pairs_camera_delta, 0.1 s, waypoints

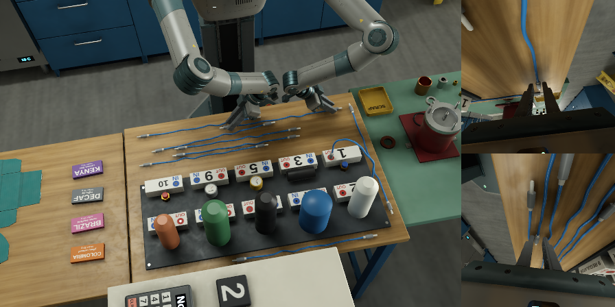R -1 -115 1858, -51 54 67, 17 83 -54, 22. L 404 -185 1879, 69 29 66, -17 -83 54, 23. Base. Camera 2326, -5 -54 -84

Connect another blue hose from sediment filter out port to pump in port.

R: position x=-8 y=+6 z=+7 rotation rx=-0.7 ry=-2.0 rz=+1.2 | L: position x=+8 y=+3 z=+9 rotation rx=+0.1 ry=+1.8 rz=-1.0 | base forward=+0 left=+0 turn_left=+0.0
